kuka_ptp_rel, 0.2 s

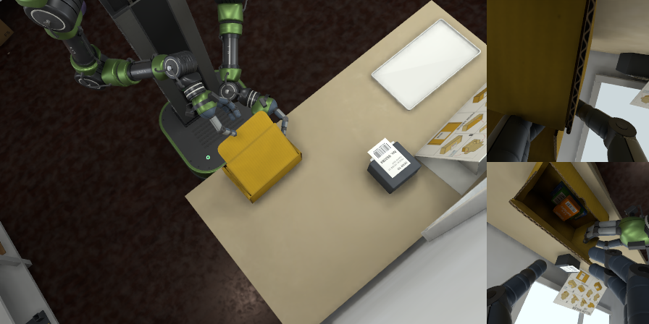R joints -42 -18 133 -50 -67 -95, 441 -27 1061, 56 31 -77, -76 57 -32, 52, tips 0 -35 146, 12 34 147, -12 33 147. L joints -40 -11 77 -94 -72 26, 509 89 909, 99 -14 -3, 14 99 -6, 0, tips 0 7 144, 12 -6 146, -12 -8 145. Torso joints 727. Base. Camera 1005 -177 2334, -33 7 -94, 59 80 -14

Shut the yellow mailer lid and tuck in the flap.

R: PTP_REL {A1 1.36, A2 9.59, A3 -3.70, A4 8.33, A5 -5.65, A6 -18.43}
R: GRIP(52.6)
